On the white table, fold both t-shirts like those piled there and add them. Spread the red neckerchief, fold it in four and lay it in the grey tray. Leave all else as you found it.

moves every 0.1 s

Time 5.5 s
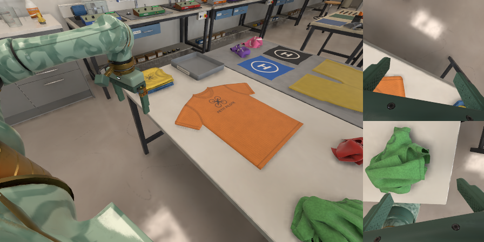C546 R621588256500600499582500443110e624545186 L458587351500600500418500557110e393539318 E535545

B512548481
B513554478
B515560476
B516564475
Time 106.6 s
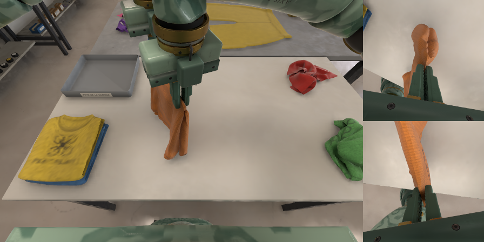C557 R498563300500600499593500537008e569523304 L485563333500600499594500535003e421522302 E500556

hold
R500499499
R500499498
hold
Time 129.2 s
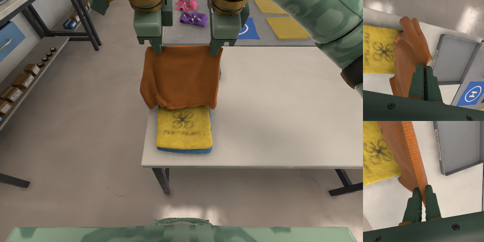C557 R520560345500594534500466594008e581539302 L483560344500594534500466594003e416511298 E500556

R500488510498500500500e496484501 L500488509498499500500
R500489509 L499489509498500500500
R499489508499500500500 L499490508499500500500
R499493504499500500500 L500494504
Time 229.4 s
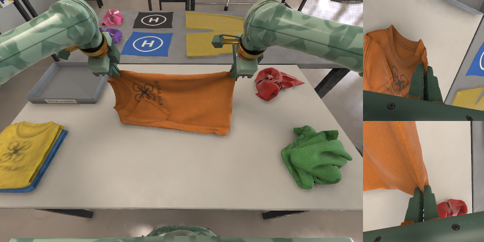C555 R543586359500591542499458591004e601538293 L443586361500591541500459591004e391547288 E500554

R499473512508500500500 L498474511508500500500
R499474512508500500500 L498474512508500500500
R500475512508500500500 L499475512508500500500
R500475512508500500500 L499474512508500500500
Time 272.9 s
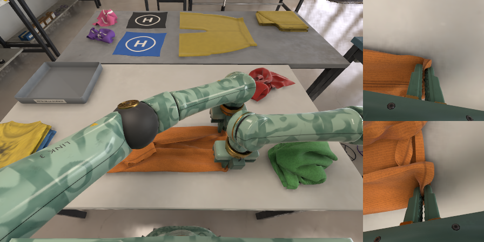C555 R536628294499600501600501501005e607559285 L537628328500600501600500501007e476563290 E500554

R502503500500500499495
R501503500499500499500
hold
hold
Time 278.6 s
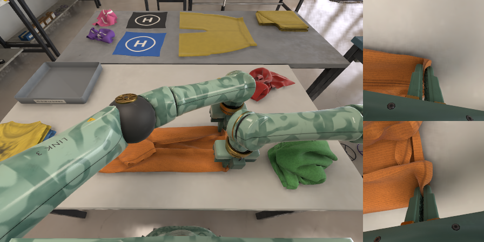C555 R535627293501600500600499500003e606558286 L537626328501600501600499500005e474560292 E500554

R497484499499500498500 L496484499499500498500
R496483499500500497500 L495482500500501498500
R495483500500500497500 L495483500500501498500
R495483500500500497500 L494483500499500497500
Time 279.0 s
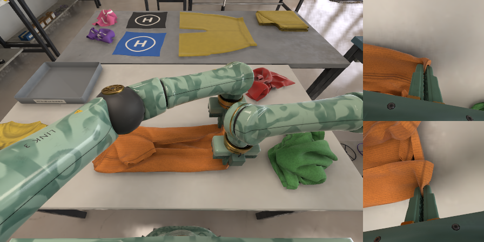C555 R534620293504600500600496500003e603553289 L535619328504600500600496500004e468558296 E500554

R493482499500500497500 L493482499499500497500
R492482499500500497500 L492480500500500497500
R491481499500500496500 L491480500500500497500
R490481499499500496500 L490481499500500497500
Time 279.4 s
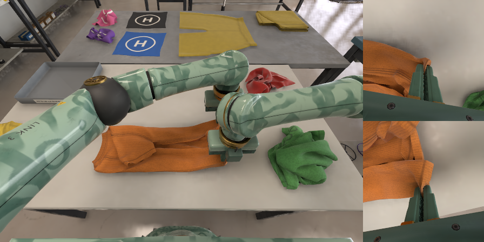C555 R531612293509600500600491500003e598546294 L532612328508600500600492500004e461555299 E500554

R489481499499500497500 L489481500500500497500
R489482499500500497500 L489482500499500497500
R488483499500500496500 L489482499499500496500
R487483499500500496500 L488483499500500496500
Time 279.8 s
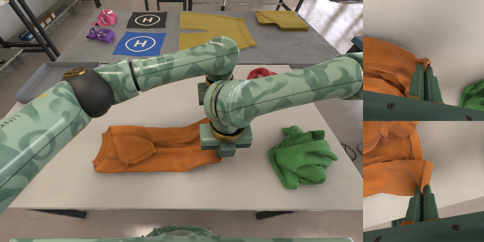C555 R526604293514599500599486501003e590538299 L527604328513599500599487500004e452553302 E500554

R487483499500500497500 L487483500500500497500
R487484499500500498500e483487506 L487484500500500497500
R487485500500500497500e482488506 L487484499500500497500
R486486499 L486486499500500497500
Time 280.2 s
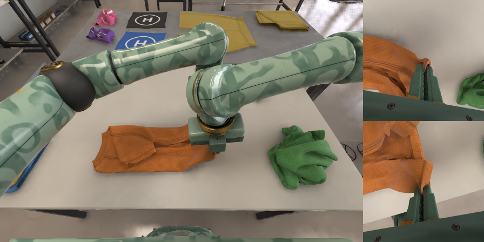C555 R521597293517598500598483501003e582531301 L522597327518598500598482500004e444550303 E500554

R486486499500500497500 L486486500499500497500
R486487499500500497500 L486487499499500497500
R487488499500500497500 L486488499500500497500
R487489499500500498500 L486489499500500497500
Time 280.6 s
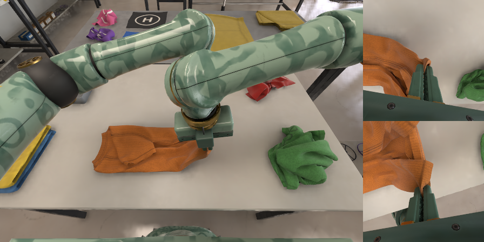C555 R515592293521598500598479501003e573525303 L516592327522597500597478500004e436549304 E500554

R487490499500500498500 L487489500
R487491499500500498500 L488490500500501498500
R489492499 L489492499500501498500
R493495499500500499500 L493495499
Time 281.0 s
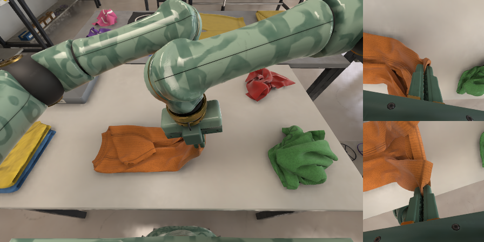C555 R510589292524597500597476501003e567521303 L511588327525597500597475500004e430548303 E500554

hold
hold
L500500500
hold
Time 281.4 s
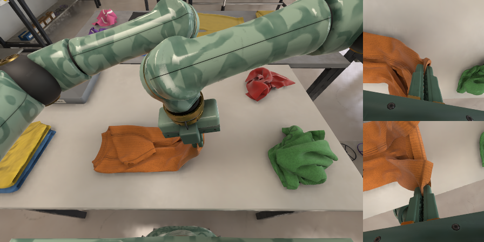C555 R509588292524597500597476501003e566520303 L510587327525597499597475500004e429548303 E500554

hold
hold
B500503500
B500513500
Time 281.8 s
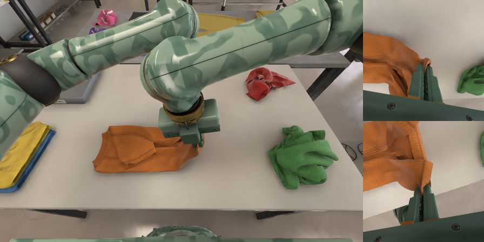C555 R509588292524597500597476501003e566520303 L510587327525597499597475500004e429548303 E500554

B500526500
B501537500
B501546500
L499500500500500499500 B500553500
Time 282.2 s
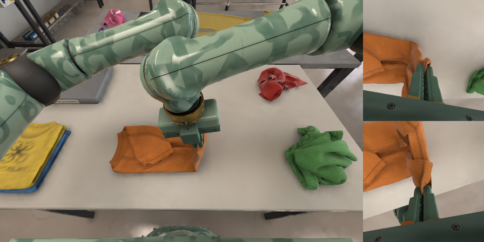C555 R509588292524597500597476501003e568520303 L510587327525597499597475500004e432548303 E500554

B500557500
B501556500
B501552500
B500545500
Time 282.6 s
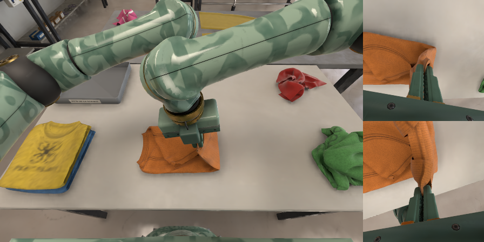C555 R509588292524597500597476501003e566520303 L510587327526597500597474500004e430548303 E500554

L502499499 B500536500
R501499499 B500524501
hold
hold
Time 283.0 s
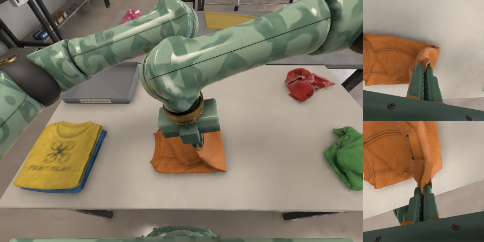C555 R509588293525597500597475501003e566520303 L510587327526597499597474500004e430548303 E500554

hold
hold
hold
hold
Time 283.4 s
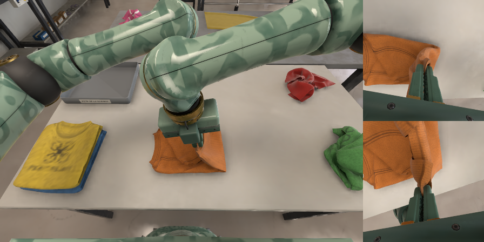C555 R509588293524597500597476501003e566520303 L510587327526597499597474500004e429548303 E500554

hold
hold
hold
hold
hold
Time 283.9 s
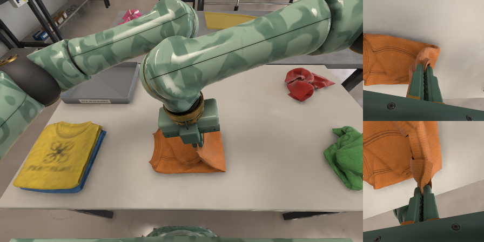C555 R509588293524597500597476501003e566520303 L510587327526597499597474500004e429548303 E500554

R495502499500500499500 L495501499500500499500
R490504499 L490503499500500497500
R487505499500500498500 L486505499500500496500
R486505498500500498500 L486506499500500496500
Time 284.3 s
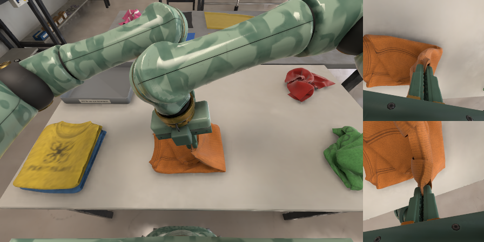C555 R505590292526596500596474501003e562521303 L506589327529596500596471500004e425550302 E500554

R487506498500500498500 L487507499500500497500
R487508499500500498500 L487508499500499496500
R487509499501500498500 L486508499500499496500
R486509498501500498500 L485509498500500496500
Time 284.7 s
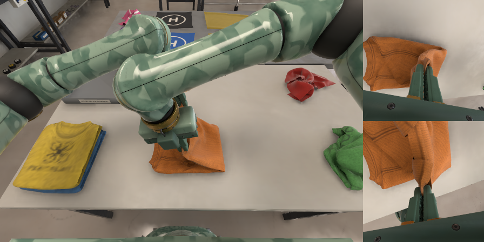C555 R499593292529596500596471501003e553522303 L500592327534594500594466501004e417555299 E500554

R486509498500500498500 L486510499500500496500
R487511499500500498500e481511499 L487511499500500495500
R488513499500500498500e482512499 L488512499500500495500
R489514499500500498500e484513499 L488514499500500496500
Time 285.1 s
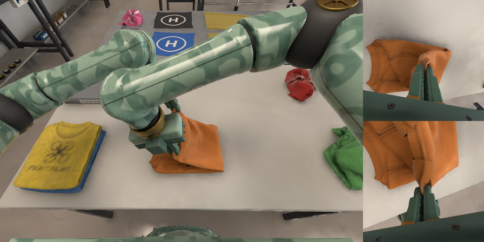C555 R494598292532595500595468501003e546526303 L495597327541591500591459500004e410561295 E500554

R489515499500500498500 L488515499500500496500
R489515499501500498500 L489515499500500496500
R489516499501500498500 L489516499501500495500
R490516499500500498500 L490517499501500495500
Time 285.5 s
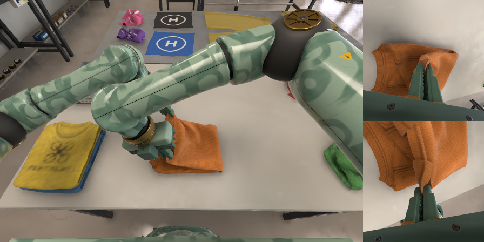C555 R489605291535594500594465500003e539531302 L490604326546589500589454500004e404567290 E500554

R491516499500500498500 L490517499500500496500
R492516499500500498500 L491516499500499496500
R492515499500500498500 L492516499500499496500
R492515499 L493516499500500497500
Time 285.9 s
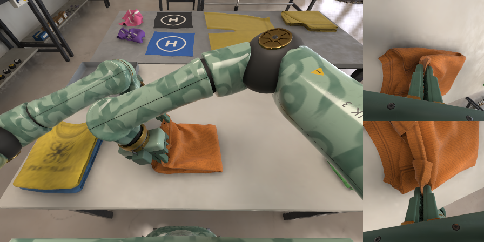C555 R486612291538592500592462500003e533536300 L486611326551586500586449501004e400572285 E500554

R493515499501500499500 L493515499500500497500
R494515499501500499500e492515496 L493515499500500497500
R494514499500500499500 L494514499500500497500
R495513499500500499500 L495514500500500498500
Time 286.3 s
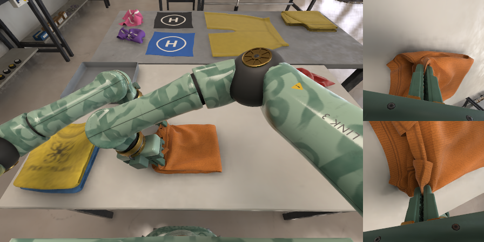C555 R483618291540592500592460500003e529542299 L484618326554584500584446500004e398576281 E500554

R496512500500500499500 L496513500500500498500
R496511500 L496512499500500498500
L497506499
R499502499 L499502499
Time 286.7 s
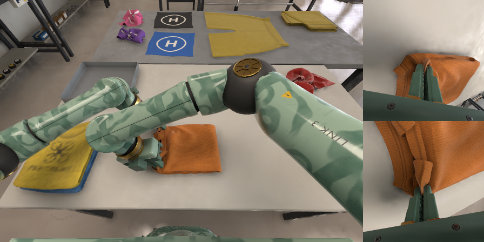C555 R482622291540591500591460500003e527545297 L482622326556583500583444500004e398579278 E500554

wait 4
R500500500
hold
hold
hold
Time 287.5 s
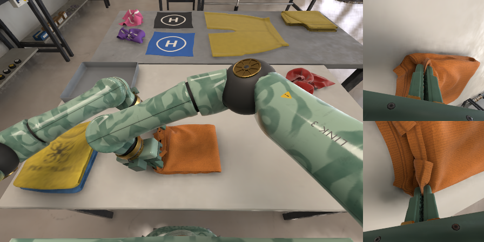C555 R482622291540592500592460500003e527545297 L482622326556583500583444500004e397579278 E500554

R500499500500500499515 L500500500500500500515
hold
R500499499500500500500
hold
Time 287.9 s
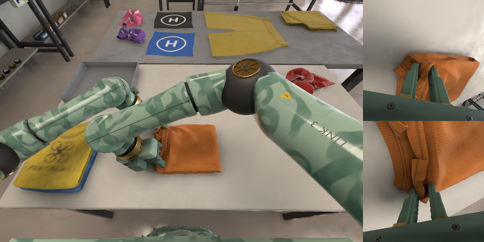C555 R482622291541591500591459500018e526545297 L482622326556583500583444500019e398579278 E500554

hold
R500500500
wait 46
R498496500500500501503 L497495499501500501503
R496493500500500503505 L494491499501500503506
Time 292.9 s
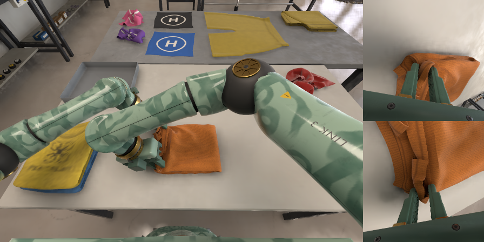C555 R481622291540592500592460500022e526545297 L482621326555583500583445500020e397578278 E500554

R495491499500500504500 L493489500500500504500
R495491499500500504505 L494489500500499505506
R496491500500500505500 L496489500500499508500
R498490500500500507507 L497489499500500511506
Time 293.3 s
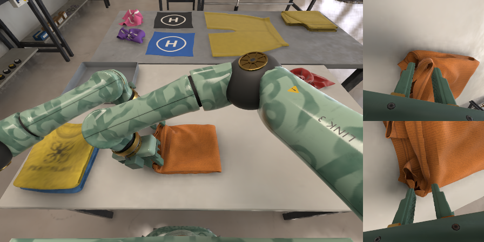C555 R479618291534594500594466500028e529543298 L479617326548588501588452501031e396574281 E500554

R499490499500500508500 L498489499500500512500
R499490499500500508506 L498489500500500512505
R498490499500500508500 L499490500499500512500
R498490499500500508505 L500492500499500511505
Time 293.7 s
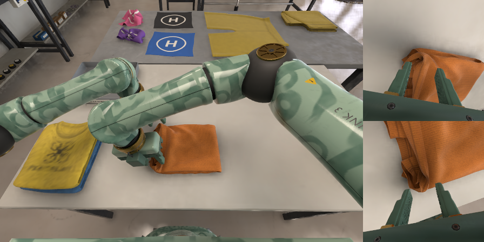C555 R479614291523597500597477500041e535541301 L478613326533595501594467501042e400568287 E500554

R499491499500500508500 L501493500500501510500
R500492499500500507500 L500494499500501508500
L500495499500500505500
hold
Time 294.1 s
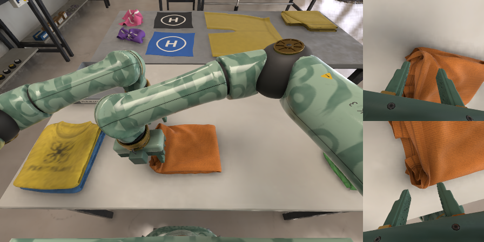C555 R478611291514599500599486500046e540541303 L478610326522598501598478501047e403563291 E500554

L500499500
L500500500
R501500499500500500503 L501500500500500501503
R502503499500500501500 L502504500500500502500
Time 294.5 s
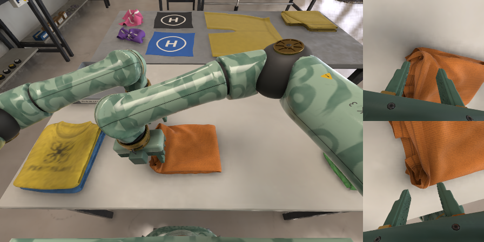C555 R478611291514599500599486500048e540541303 L478610326521598501598479501050e404563291 E500554

R503507499500500502506e506510501 L503508500500500504505
R504511499e507513501 L504511500500500505500
R505512500500499502504 L504511501500500505503
R503512499 L502512500500500505500
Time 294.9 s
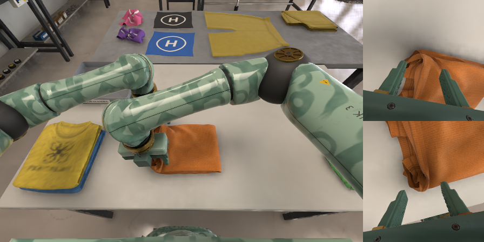C555 R480615291512599500599488501058e543545303 L480614327515599500599485501058e407563293 E500554

R502513499500500502500 L501513499500500505500
R501514500 L501514499500500504500
R502514500 L501514500
R501513499500500501500 L501514500
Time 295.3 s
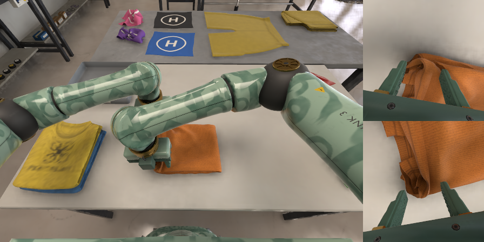C555 R481621290510599500599490501058e544549302 L480620327509600500600491500058e410566293 E500554

R500512500 L500513500500500500500
R500512500 L500512499
R500510500501500501500 L500510499500500501500
R500506499 L500506499
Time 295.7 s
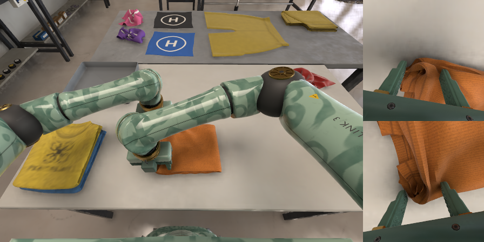C555 R481626291509600500600491501058e545553302 L480625327509600500600491500058e411568293 E500554

hold
hold
L500500500
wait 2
R500501500 L500501499
